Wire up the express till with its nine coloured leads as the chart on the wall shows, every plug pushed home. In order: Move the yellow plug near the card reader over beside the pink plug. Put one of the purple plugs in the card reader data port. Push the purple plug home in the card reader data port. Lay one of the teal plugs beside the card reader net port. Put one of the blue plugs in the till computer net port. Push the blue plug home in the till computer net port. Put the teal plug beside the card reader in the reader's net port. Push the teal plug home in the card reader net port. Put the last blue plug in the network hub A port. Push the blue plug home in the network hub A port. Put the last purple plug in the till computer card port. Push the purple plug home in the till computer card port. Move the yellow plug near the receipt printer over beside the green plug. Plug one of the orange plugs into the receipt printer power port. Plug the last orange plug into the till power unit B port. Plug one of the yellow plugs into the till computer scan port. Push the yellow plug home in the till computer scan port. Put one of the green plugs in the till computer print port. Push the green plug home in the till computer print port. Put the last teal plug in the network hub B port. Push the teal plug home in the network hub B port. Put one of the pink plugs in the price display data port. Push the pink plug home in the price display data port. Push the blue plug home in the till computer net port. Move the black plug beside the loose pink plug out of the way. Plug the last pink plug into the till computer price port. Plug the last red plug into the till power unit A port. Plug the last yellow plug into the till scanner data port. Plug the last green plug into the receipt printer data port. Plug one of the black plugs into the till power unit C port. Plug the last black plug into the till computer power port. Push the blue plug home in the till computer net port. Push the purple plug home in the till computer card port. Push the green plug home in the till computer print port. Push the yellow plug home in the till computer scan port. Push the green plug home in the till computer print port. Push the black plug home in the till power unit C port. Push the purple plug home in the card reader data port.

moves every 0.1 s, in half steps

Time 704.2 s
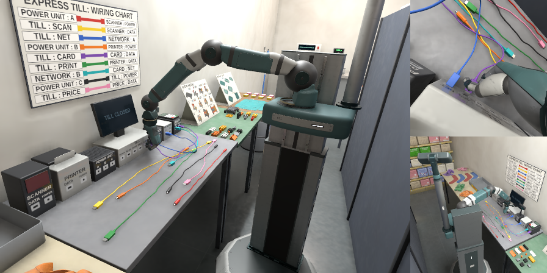C521 R435625534446578530568562461000t551550614i520544618m505537570e509510510

R496500501
hold
R498500500
hold
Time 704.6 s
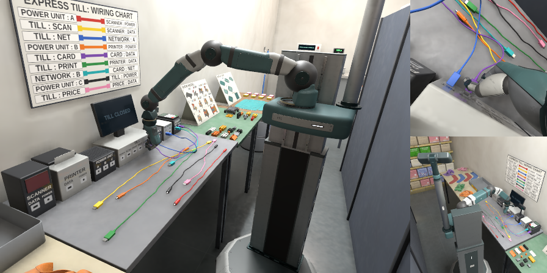C521 R434625534446578530568562461000t551551614i520544618m505537570e509511510

R498500500
R499500502
R499500502
R497500503
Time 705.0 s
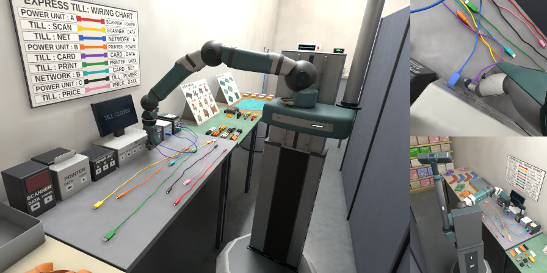C521 R434625534446578530568562461000t551551613i520544618m505537570e509511510

hold
R496498501
hold
R496500501
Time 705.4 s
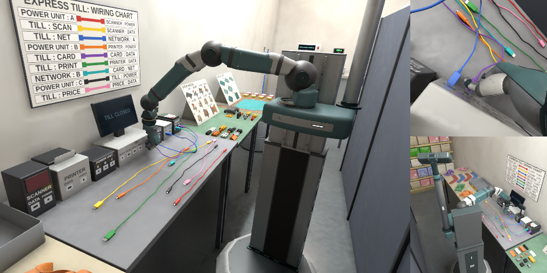C521 R434625535446578530568562461000t551551613i520545618m505537570e509511510

hold
hold
hold
Ri500496498
Rt497501501i500495497
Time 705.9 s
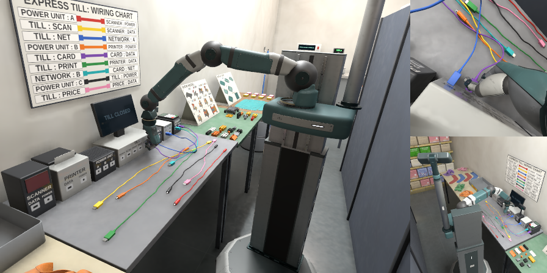C521 R434625535446578530568562461000t551551613i520544618m505537570e509512510

hold
hold
Ri500496497
Rt496501500i500496497
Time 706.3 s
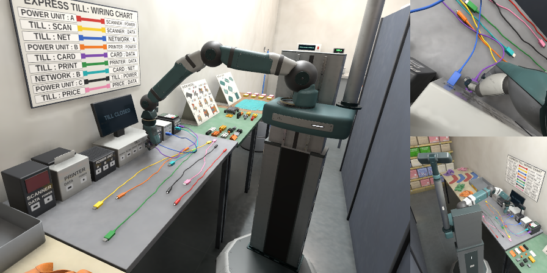C521 R434625535446578530568562461000t551552613i520542617m505537570e509512510

hold
hold
hold
hold
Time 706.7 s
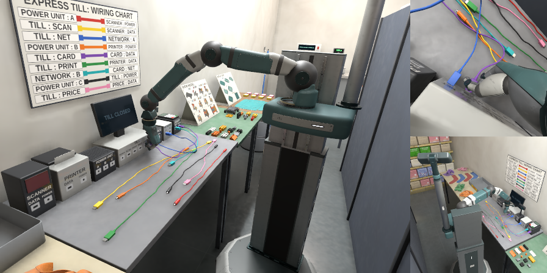C521 R434625535446578530568562461000t552551613i520541615m505537570e509512510

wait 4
R497500503
hold
hold
R496498501
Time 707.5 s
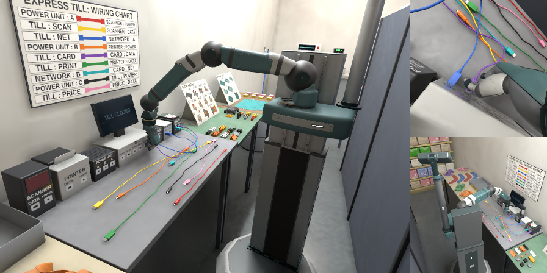C521 R434626535446578530568562461000t552551613i520541615m505537570e508512510

R496498499
hold
R496500501
R497500503
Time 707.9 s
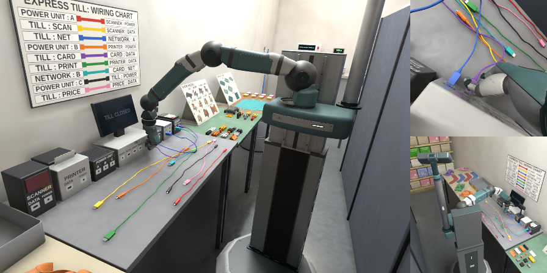C521 R434625535446578530568562461000t552551613i520541615m505537570e508512510

hold
hold
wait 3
Rt488502502
hold
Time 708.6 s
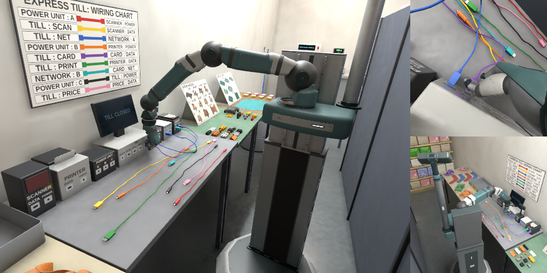C521 R434625535446578530568562461000t551551613i520541615m505537570e508512510

hold
hold
hold
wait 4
R496500499
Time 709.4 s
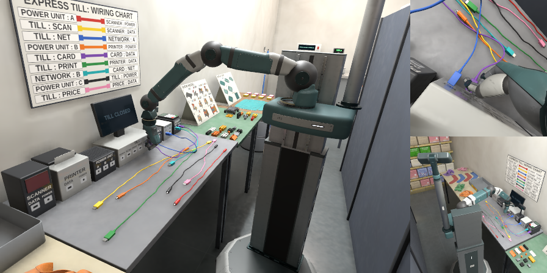C521 R434625535446578531568562461000t551550613i520540615m505537570e508512510

R494500500
R494500500
R494500500
R494500501
R495500503
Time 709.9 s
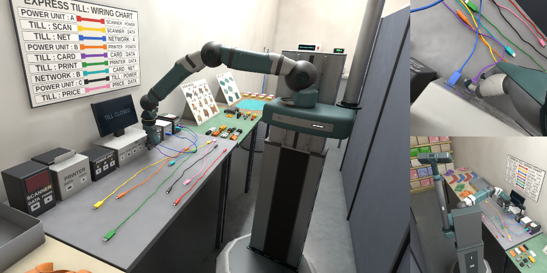C521 R434625535446578531568562460000t551551613i520540615m505537570e508512510

hold
hold
R492500502
R492500500
R492500500
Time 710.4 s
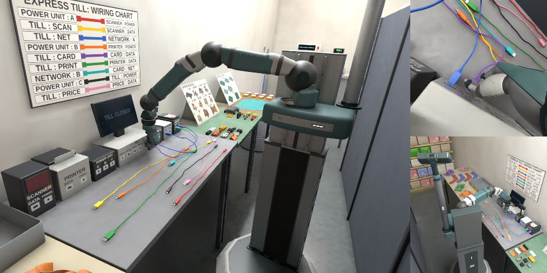C521 R434625535446578531568562460000t551551613i520541615m505537570e508512510

R492500500
R492500502
R493500506
hold
